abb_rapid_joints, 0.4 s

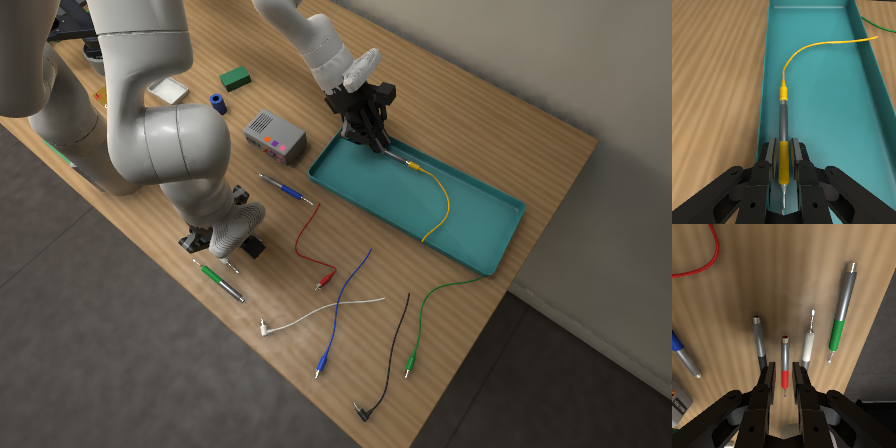R joints -3 39 53 127 -40 49 -141, 277 -502 63, -15 15 -98, -72 -70 0, 19. L joints 67 70 31 54 -33 26 0, 579 -333 39, 47 -39 -79, -63 -77 0, 17. Camera 456 -775 654, 3 40 -92, 99 -12 -2
T_ROB_R: MoveAbsJ [-2.5,39.1,53.5,126.8,-40.1,48.9,-140.9], vmax, fine, tool0;
T_ROB_R: g_MoveTo 18.9;
T_ROB_L: MoveAbsJ [67.1,69.9,31.2,53.9,-32.8,25.7,0.0], vmax, fine, tool0;
T_ROB_L: g_MoveTo 16.8;

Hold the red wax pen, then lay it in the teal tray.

T_ROB_R: MoveAbsJ [-6.3,43.5,48.2,128.0,-46.2,44.0,-136.2], vmax, fine, tool0;
T_ROB_L: MoveAbsJ [68.1,65.3,32.1,55.9,-31.6,28.4,-0.2], vmax, fine, tool0;
